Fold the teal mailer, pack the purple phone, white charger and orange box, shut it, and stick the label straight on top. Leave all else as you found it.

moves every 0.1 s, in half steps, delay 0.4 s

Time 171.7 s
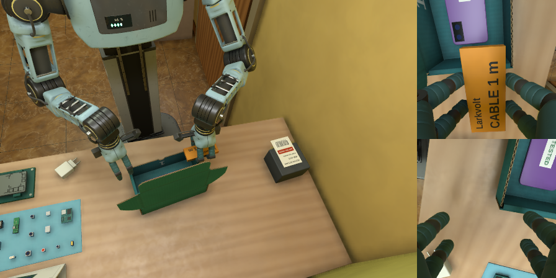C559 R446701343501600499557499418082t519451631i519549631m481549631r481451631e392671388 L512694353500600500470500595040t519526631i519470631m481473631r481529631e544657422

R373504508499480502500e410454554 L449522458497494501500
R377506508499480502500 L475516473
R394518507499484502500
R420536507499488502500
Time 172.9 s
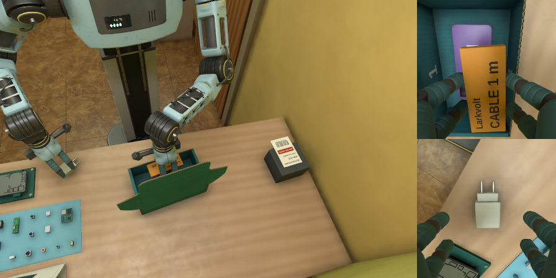C559 R399709345500600500576500435082t519451631i519549631m481549631r481451631e356656408 L486700341500600500462500592040t519526631i519470631m481473631r481529631e524656407

L512526470
L513544468m500515496r500488498
L510556476
L506566487
L503570497
L501564503
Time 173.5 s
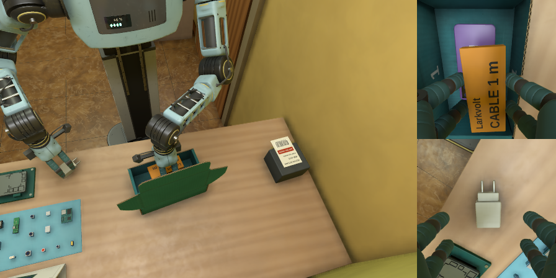C559 R399709345500600500576500435082t519451631i519549631m481549631r481451631e356656408 L487702339500600500462500592040t519526631i519470631m481473631r481529631e524655406

L501554503
L501542503
L501532503
L499518502
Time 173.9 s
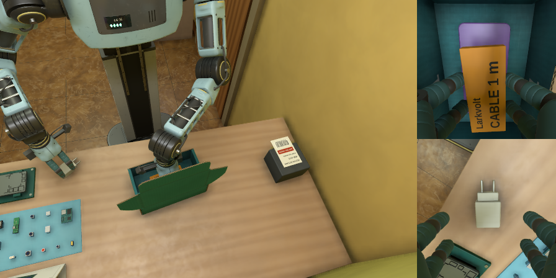C559 R399709345500600500576500435082t519451631i519549631m481549631r481451631e356656408 L488712336500600500462500592040t519526631i519470631m481473631r481529631e521655405

hold
hold
hold
R504520501498498499500t500506500i500494500m500494500r500505500 Lt500494498i500510498m500511497r500491498
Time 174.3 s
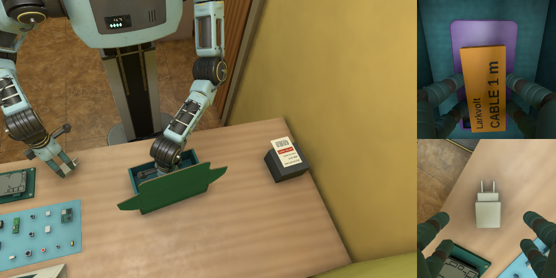C559 R399709345500600500576500435082t519451631i519549631m481549631r481451631e356656408 L489720336500600500462500592040t519526631i519470631m481473631r481529631e519656406

R506540500 Lt500498499i500503499m500504499r500497499
R508552501t500506500i500494500m500494500r500505500 Lt500501500i500499500m500499500r500501500
R506550502t500506500i500494500m500494500r500505500 L501500503t500503500i500497500m500497500r500503500
R501544503t500506500i500494500m500494500r500505500 Lt500505500i500495500m500495500r500505500
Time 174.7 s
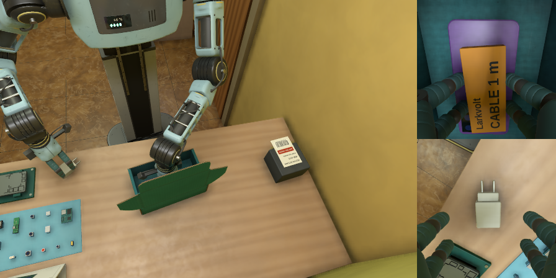C559 R399709345500600500576500435082t519451631i519549631m481549631r481451631e356656408 L488722336500600500462500592040t519526631i519470631m481473631r481529631e519656406

R501536503t500506500i500494500m500494500r500505500 Lt500509500i500492500m500492500r500508500
R501530503t500505500i500495500m500495500r500505500 Lt500509500i500495500m500494500r500505500
R501522503t500505500i500495500m500495500r500505500 L501496503i500499500r500502500
R501516503t500505500i500495500m500495500r500505500 L501482503t500501500
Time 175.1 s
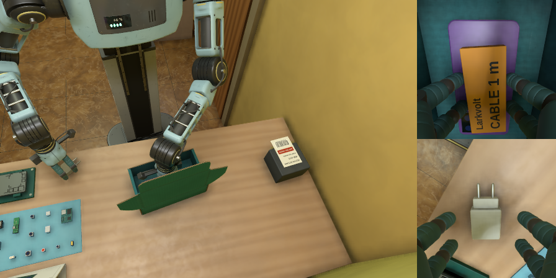C559 R400718344500600500576500435066t519459631i519542631m481542631r481457631e357657408 L488722336500600500462500592045t519529631i519468631m481471631r481531631e519656406

R501512503t500505500i500495500m500495500r500505500 L501462504500498500500
Rt500505500i500495500m500495500r500505500 L497438508t500498500
Rt500505500i500495500m500495500r500505500 L496420513
Rt500505500i500495500m500495500r500505500 L491406527499500502500e529498508
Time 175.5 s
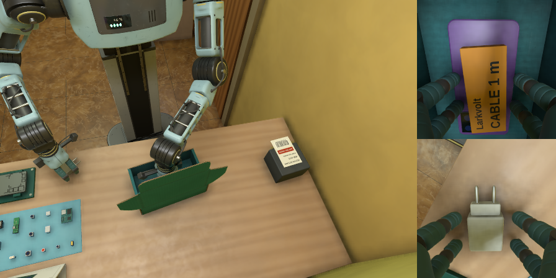C559 R400723344500600500576500435054t519466631i519536631m481536631r481463631e358658408 L488722336500600500462500592059t519538631i519463631m481465631r481537631e519656406

R499498502t500504500i500495500m500495500r500505500 L487402546498500506500
Rt500504500i500495500m500495500r500505500 L485410569495500515500
Rt500499500i500501500m500495500r500505500 L491422585492500523500
Ri500501500m500501500r500501500 L514434578491500528500
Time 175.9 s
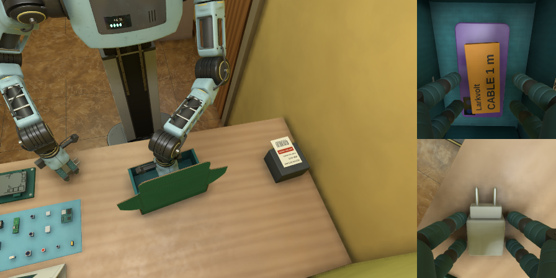C559 R400724344500600500576500436043t519472631i519530631m481531631r481468631e359658408 L488711337500600499461501592056t519536631i519464631m481464631r481536631e521656406

Rt500506499i500491498m500492498r500508498 L543440561487500532500
Rt500512497i500481495m500483495r500517495 L576442532486502535500
Rt500516495i500475492m500476492r500524492 L602442509486502535500
L618444493486500535500
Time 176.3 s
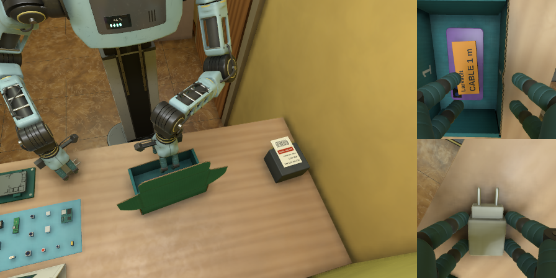C559 R399724344500600500576500436040t519473631i519529631m481527631r481472631e359658408 L485696348491599495461501592056t519536631i519464631m481464631r481536631e528659413

L625446487486500535500
R501492503t500514496 L630450484485500537500
R499486502 L632456485485500537500
R499474502 L632460485484500537500
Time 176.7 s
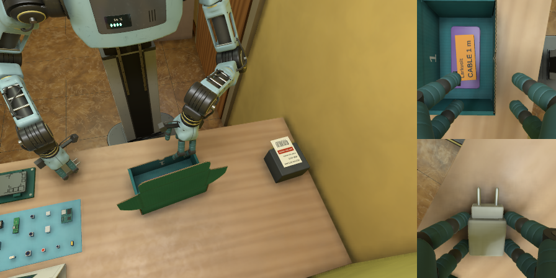C559 R400724344500600500576500436036t519475630i519527631m481526631r481474631e359658408 L498686352471595487461501592056t519536631i519464631m481464631r481536631e538662425

R499460502 L625466485485500533500
R501438503 L590476490488498523500
R499426502
R499440502
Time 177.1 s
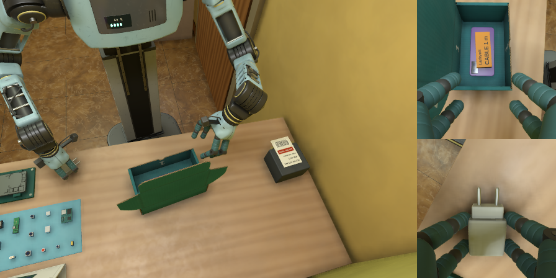C559 R399723344500600500576500435036t519475630i519527631m481526631r481474631e358658408 L519678349451585480462499592056t519536631i519464631m481464631r481536631e547659431

L501498503
hold
hold
hold
